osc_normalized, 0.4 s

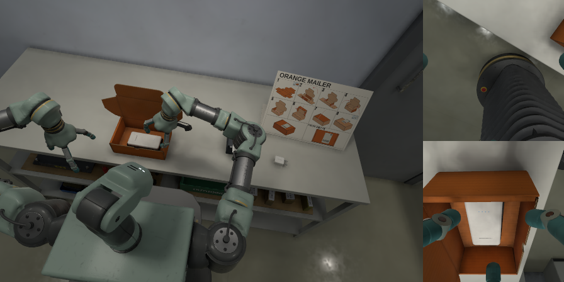R 475 62 919, 2 31 -95, -86 50 14, 78, tips 0 -48 147, 40 23 147, -40 23 146. L 329 344 948, 0 0 -100, 86 -51 0, 142, tips 0 83 146, 71 -41 146, -70 -40 146. Base. Camera -68 -142 1754, 55 -1 -84, 12 -99 9

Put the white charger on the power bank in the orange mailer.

[0.001, -0.759, 0.038, 0.005, 0.006, -0.043, -0.12, 0.000, -0.008, 0.000, 0.012, 0.008, 0.000, -0.013, 0.010, 0.000, -0.001, -0.001, 0.000, 0.000, 0.000, 0.000, -1.00, 0.000, 0.000, 0.000, 0.000, 0.000, 0.000, 0.000, 0.000, 0.000, 0.000, 0.000, 0.000]
